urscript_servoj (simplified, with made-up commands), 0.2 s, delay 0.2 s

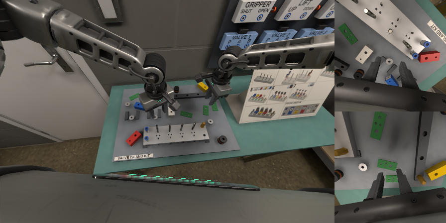R joints 96 36 -119 95 -86 65 -52, 460 -176 910, -1 0 -100, 95 32 -1, 30. L joints 103 21 -119 113 -88 63 -57, 354 57 937, 0 0 -100, -56 83 0, 44. Torso joints 470. Base. Head 4 57. Camera 110 4 1329, 54 4 -84, 7 -100 0
right: servoj([1.6794, 0.6262, -2.0733, 1.6502, -1.5047, 1.1324, -0.9116])
right: rq_move(185)
left: servoj([1.7924, 0.3660, -2.0795, 1.9785, -1.5397, 1.1037, -0.9970])
left: rq_move(154)
set_torso([0.470])
set_base([0.000, 0.000, 0.0000])
set_head([0.0665, 0.9986])

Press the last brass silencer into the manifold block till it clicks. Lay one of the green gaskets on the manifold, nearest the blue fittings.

right: servoj([1.5939, 0.4802, -2.0330, 1.1659, -1.3655, 1.1681, -0.6073])
left: servoj([1.6331, 0.0186, -2.0317, 1.4920, -1.4660, 1.1151, -0.5294])
